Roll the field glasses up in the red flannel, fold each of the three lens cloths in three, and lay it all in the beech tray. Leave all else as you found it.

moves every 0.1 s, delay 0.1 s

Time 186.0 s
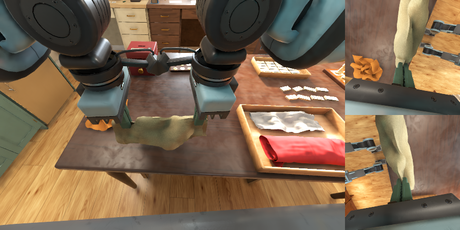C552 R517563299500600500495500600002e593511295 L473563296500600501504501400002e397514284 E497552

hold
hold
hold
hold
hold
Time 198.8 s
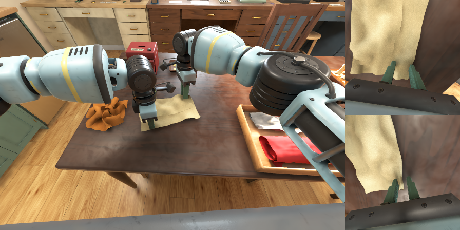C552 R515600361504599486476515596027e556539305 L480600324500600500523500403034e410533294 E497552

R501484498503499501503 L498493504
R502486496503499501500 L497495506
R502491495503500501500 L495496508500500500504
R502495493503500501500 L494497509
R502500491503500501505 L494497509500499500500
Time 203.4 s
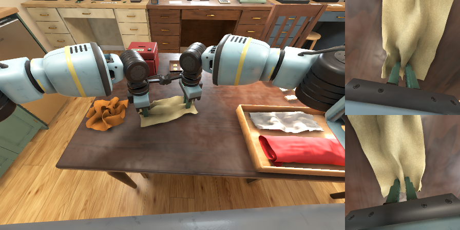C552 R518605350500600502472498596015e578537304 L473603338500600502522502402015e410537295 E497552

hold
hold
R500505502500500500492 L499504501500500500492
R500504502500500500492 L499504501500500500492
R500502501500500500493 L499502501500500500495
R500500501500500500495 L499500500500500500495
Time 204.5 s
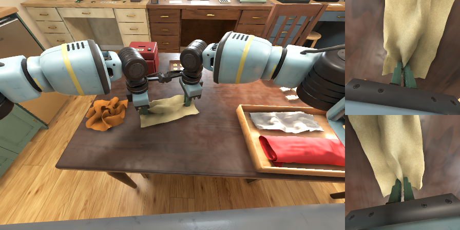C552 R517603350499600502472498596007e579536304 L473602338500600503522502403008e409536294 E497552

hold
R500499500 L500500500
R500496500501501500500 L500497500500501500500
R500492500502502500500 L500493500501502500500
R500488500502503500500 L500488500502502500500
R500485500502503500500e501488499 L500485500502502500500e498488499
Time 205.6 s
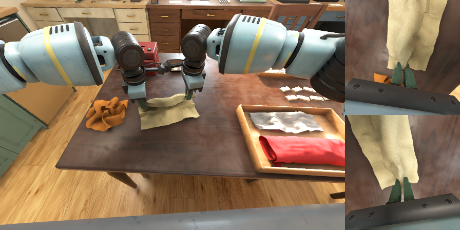C552 R518590349500600508481492598008e582527302 L473589338500600508514508401008e407528292 E497552

R501477497503505500500 L502478499503504500500
R503479495503505500500e507484495 L502479498504504500500
R504480492503505500500 L503480496504504500500e497486496
R505481489503505501500 L505480495503504500500
R506482487503505501500 L506482494503504500500
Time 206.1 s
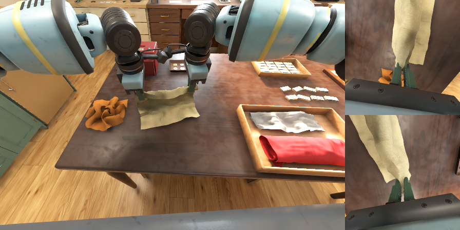C552 R519579347501599514490486599008e584520301 L474578337501599514507514401008e406523291 E497552

R508487484503505500500 L507487493503504501500
R509490482503505500500 L507490492503504501500
R511494479503504501500 L509493490503504501500
R512496476502504501500 L511496489503504500500
R513498473502504501500 L512498488502503500500
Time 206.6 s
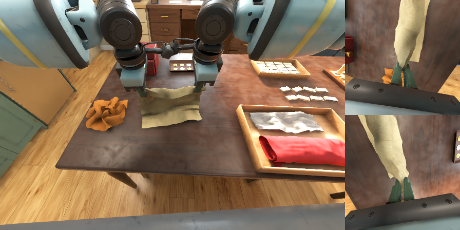C552 R523572338501598520499480598008e593516297 L478571332501598520500520402008e407519290 E497552

R514499472502503500500 L512499487502502500500
R512499477501502500500 L510499488502502500500
R508499484501502500500 L507499492502502500500
R504499492 L504500497
hold
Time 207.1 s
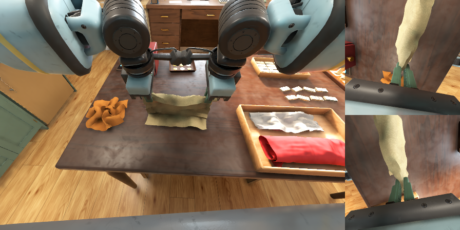C552 R529571325501597524505476597008e603515292 L483571326502597524495525403008e408518291 E497552

L500500500
hold
hold
hold
R500501502500502501500 L500501504500502501500
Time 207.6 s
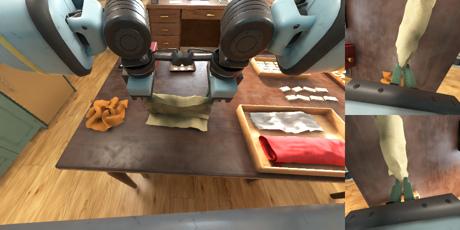C552 R530571325502597524505476597008e603515292 L483571326502597524495524403008e408518291 E497552

R500501505500503501500e499498500 L500501508500503501500
R501502510500503500500e497498501 L501502514500503500500
R501502513500503500500 L501502519500504500500
R501503516500504500500 L501503523500504500500e507502503
R501503518500505500500 L502503524500504500500
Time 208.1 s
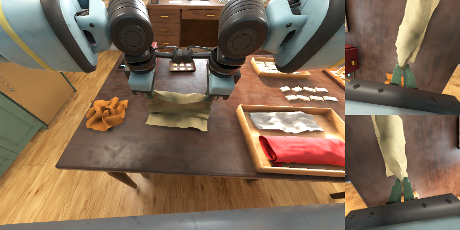C552 R530572329502597524509476597008e602515292 L484571332502597524490524403008e410519292 E497552

R501504518501504500500 L502504524500504500500
R502504517501503500500 L501505523
R502506518501501499500 L502506521501501499500
R502509518502500499500 L502509519502501499500
R503513518503500499500 L503513519503501499500
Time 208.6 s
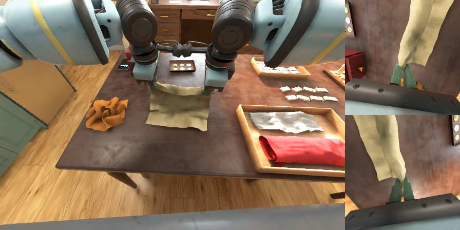C552 R531575339504597524515475596008e598518295 L485574345504597524485524404008e416523294 E497552

R503515518504500499500 L503515519504500499500
R503516517505500499500e496505503 L503516516505500500500
R503515516506500500500 L502515515506500500500e503504501
R503512514506500500500 L502513513507500499500e501505501
R502511512507500499500 L502511512507500499500e500507501
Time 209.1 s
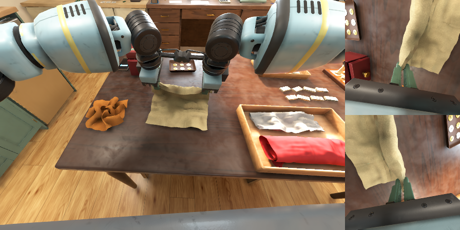C552 R532582347506595531515468594008e597520296 L486581354505595531484531406008e418526296 E497552

R502512510507500499500 L502512510507500499500e500506501
R501510509507500499500 L502509510507500499500
R501509507507500500500 L501509507507500499500
R501509504507500499500 L500509504507500499500
R501510502508500499500 L500510502508500499500
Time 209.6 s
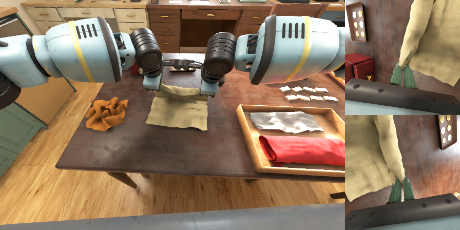C552 R533588353507589544514455588008e597524297 L487588360507589544485545412008e417530296 E497552

R500509499508500499500 L500509499509500499500
R500509497509500499500 L500508498509500498500
R499508496509500499500 L499508497509500498500
R499508496507500499500 L499509496507500499500
R499508496505500499500 L499508495505500499500
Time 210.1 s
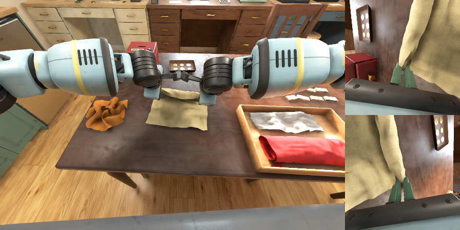C552 R533593352509581558513441580008e598527297 L487592359510581558487559420008e413533295 E497552

R499508494501500499500 L500507494501500500500
R499507492497500500500 L499507492497500501500
R499506491493500501500 L499506490493500501500
R499505490492500501500 L498506490492500501500
R498504491493500501500 L498504492493500501500
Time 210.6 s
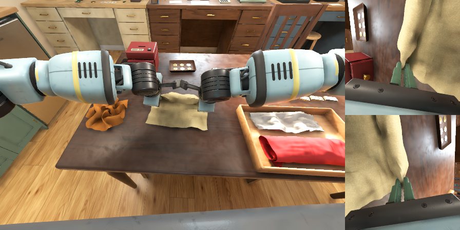C552 R533597348509583555513444582008e598528297 L486596355509583555487556418008e412534295 E497552

R499503493494500501500e499497500 L499503493494500501500
hold
hold
hold
R499500499497500501500 L500499499497500501500e502494500
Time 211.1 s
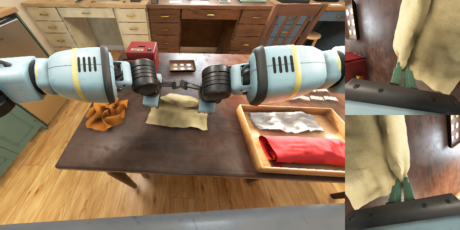C552 R532598346508587549514450586008e598528297 L486597352508587549486550415008e412534295 E497552

R499499497494500501500 L499499497493500501500
R500497495490500501500 L499497495490500502500
R499497494487500502500 L499498494487500502500
R499497493485500502500 L499497493485500502500
R499498493485500502500 L499499492485500502500
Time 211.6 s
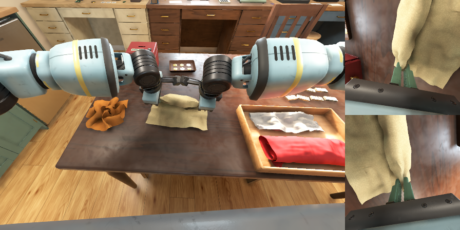C552 R532597344506593537515463592008e598527297 L486596351506593537485537408008e415532296 E497552

R498499493487500502500 L499499491486500502500
R498501492488500502500 L498500490488500502500
R498502492489500502500 L499501489489500502500
R499502492489500502500 L498502490489500502500
R500503493490500502500 L498504491489500502500
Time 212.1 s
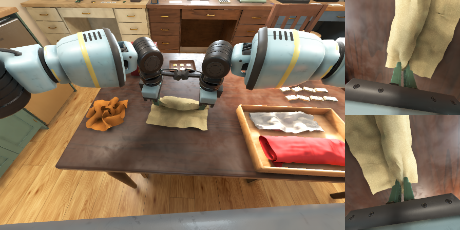C552 R531597339502599511516489598007e597530298 L485596345502599511484511402008e420534297 E497552

R499503495491500501500 L499504493490500502500
R499506497491500501500e494504503 L499506495492500501500
R499507498492500501500e495502502 L500507498493500501500
R500507499494500501500e496504502 L500507499494500501500
R501506500496500501500 L500505499496500501500
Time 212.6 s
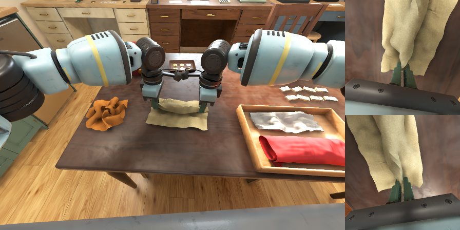C552 R531600337499600494516506599007e594532299 L485599342499600494484494402008e425537298 E497552

L500504499
hold
R500500499
hold
hold
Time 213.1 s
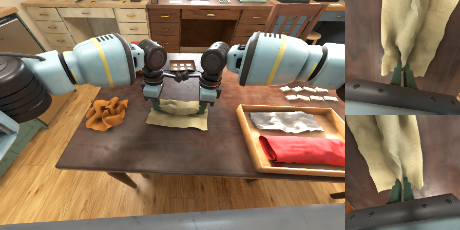C552 R531601337498600491516509598007e594532299 L484600342498600492484492402008e426537298 E497552

R500499501501500500500 L500498502e500495499
R500497502 L500497503501500500500
R500496503502500499500 L501496505502500500500
R500496504503500499500 L501497506503500500500
R501498505503500499500 L501498507503500499500
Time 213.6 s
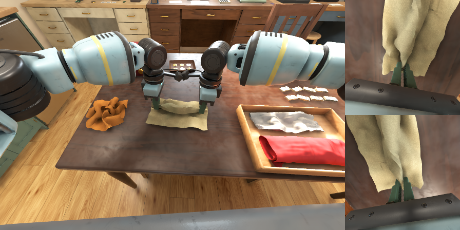C552 R531600338499600493516507598007e594532299 L485599343499600493484493402008e426536298 E497552

R501501506503500500500 L501501507503500499500
R501502507503500500500 L501502508503500499500
R501503508503500500500 L501503507503500500500
R501503506 L500503506
R501504504502500499500 L500504504501500500500
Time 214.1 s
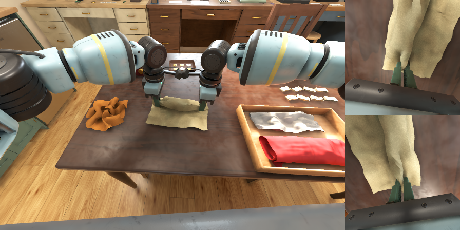C552 R532600341499600499516501599007e594532299 L485599347500600499484499401008e427536298 E497552

R500505502 L501505502
R500505501 L501506500
R500503500
hold
hold
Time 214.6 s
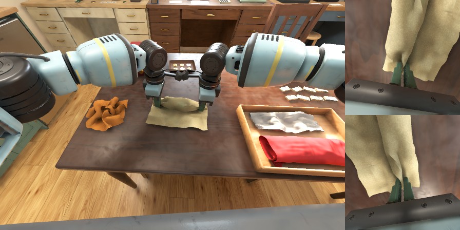C552 R532602342500600500516500599007e593533299 L485602348500600500484500401008e428537298 E497552

hold
R500504500 L500503500
R500507500 L500506500
R500507500 L500506500
R500504500500500500510 L500504500501500500510
R500502499500500500507 L500503498500500500507
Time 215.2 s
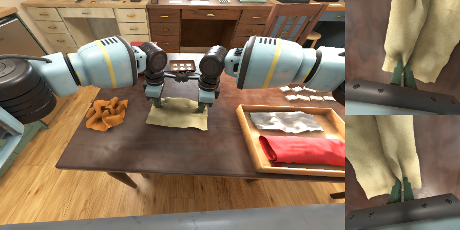C552 R532604342500600500516500599007e593534300 L485603348500600500484500401008e428538298 E497552

R500503497500500500505 L499503497500500500509
R500502496 L499503497
R500502496499500500507 L499503496499500500513
R500502496 L499503496
R500503496500500501507 L499503496499500500506
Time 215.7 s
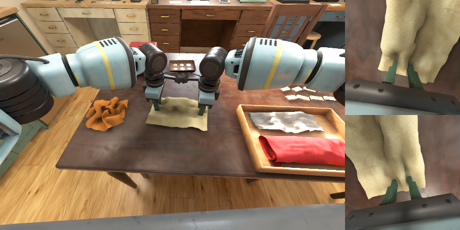C552 R531604341500600500516500599028e594534300 L485603347500600501484501401029e426538298 E497552

R500503496 L499503495
R500502496499500500506 L499503496500500500507
R500502496 L499503496
R500502496 L499502496
R500502496 L499502496
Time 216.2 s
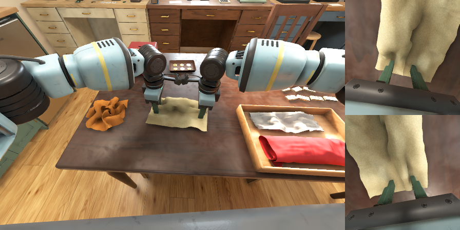C552 R531604339500600500516500599042e595534299 L485603345500600501484501401042e424538298 E497552

R500500497 L499500497
R500496498 L499497498
R500492499 L500493499
R500488498 L500489498e498491499
R499488497 L499488497e497491499
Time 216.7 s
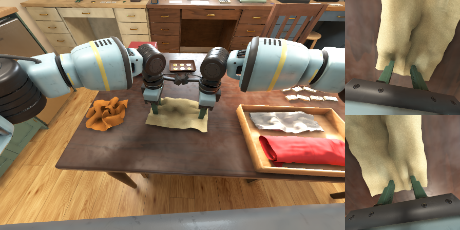C552 R531602337500600500516500599041e596532299 L485601343500600501484501401042e423536298 E497552

R499491496 L499490496e498493500
R499494496e501494499 L500494496
hold
hold
L499500500
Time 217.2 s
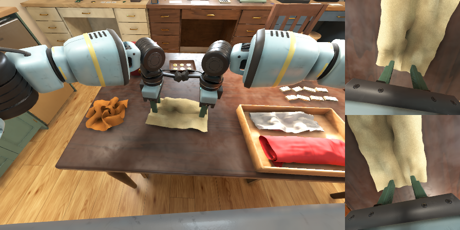C552 R531598336500600500516500599041e596530298 L484598342500600501484500401042e422534297 E497552

R500500500
R500500499500500500503 L500500500
R499504499501500500500 L501505500501500500500
R499508499502500500500 L501509501502500500500
R499511499 L501510500
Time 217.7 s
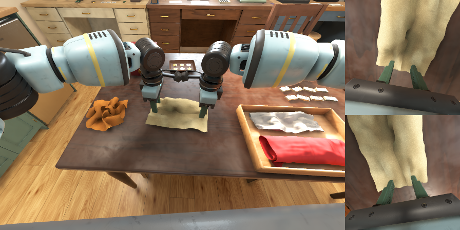C552 R531599336500600500516500599044e596530298 L484598342500600501484501401042e422534297 E497552

R500510500 L500509500
R500510500 L500509500
R500509500 L500509500
R500507500 L500507500
R500505500501500500497 L500505500
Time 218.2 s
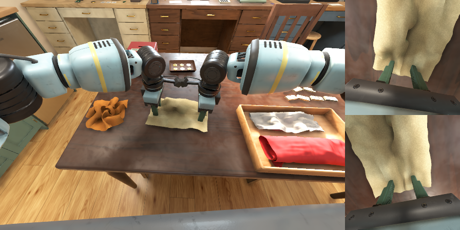C552 R530604336500600502516499599044e596533299 L485603342500600502484502401042e422537297 E497552

hold
hold
hold
hold
hold
R501505501500500500497 L500505501500500500497
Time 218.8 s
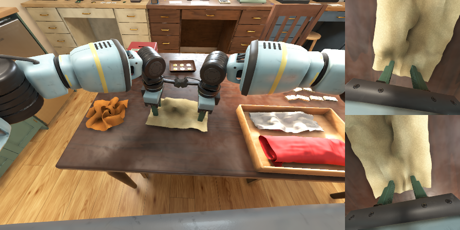C552 R530604336500600502516498599042e596533299 L485603342500600502484502401042e422537298 E497552

R501505502500500500493 L500505502500500500492
R501505503
R501505503501500499496 L500505502501500500497
R501505503 L500505503
R501505503500500500495 L500505503500500500495
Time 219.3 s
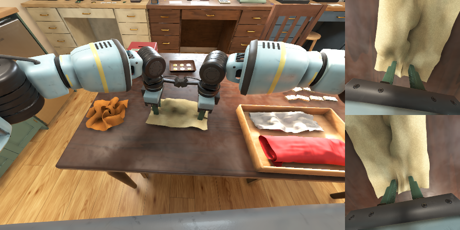C552 R530604336501600502516498599031e595533299 L485603343500600502484502401031e422537298 E497552

R501505503 L500505503
R501505503501500500496 L500505503501500500496
R501505503 L500505503
R501505503500500500496 L500505503500500500495
hold
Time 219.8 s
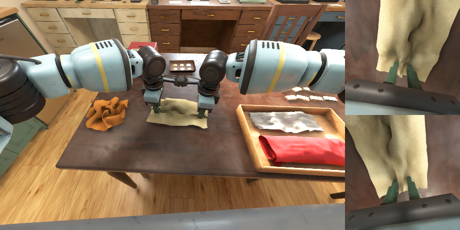C552 R530604337500600502516498599019e595534299 L485603344500600502484502401019e423538298 E497552

R502505503500500500495 L500505503500500500496
R502505503
R501505503 L500505502
hold
hold
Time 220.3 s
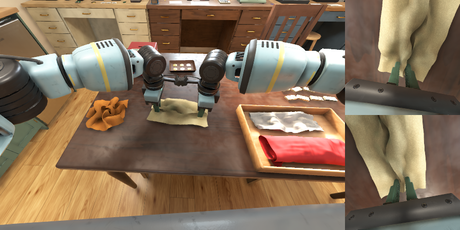C552 R530604338500600502516498599015e595534299 L485603344500600502484502401015e423538298 E497552

hold
R501505502500500500495 L500505502500500500495
R501505503500500500492 L500505503500500500493
hold
R502505502 L500505502
R502505503 L500505503
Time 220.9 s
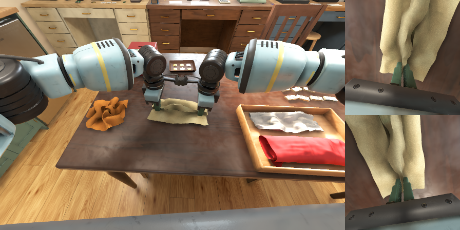C552 R530604338500600502516498599007e595534299 L485603345500600502484502401007e424538298 E497552

hold
R501504502 L500504502
R501503502 L499503502
R501502502499500500500 L499502501499500500500
R501501501498500500500 L499501500498500500500
